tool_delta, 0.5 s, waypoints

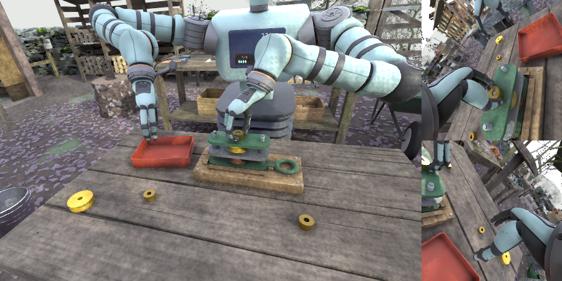R -156 233 474, 0 100 0, 12 0 -99, 72, tips 12 -3 104, 18 81 105, 3 82 105. L 52 258 466, 0 100 0, 81 0 58, 21, tips 13 -22 104, 18 -57 105, 3 -55 105. Base. Camera 377, -3 50 86, 100 7 0

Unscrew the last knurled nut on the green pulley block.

R499499501500500499499t500500500i500500500m500500500 L502499500500500401485t503488497i499510497m500501499 B500501500
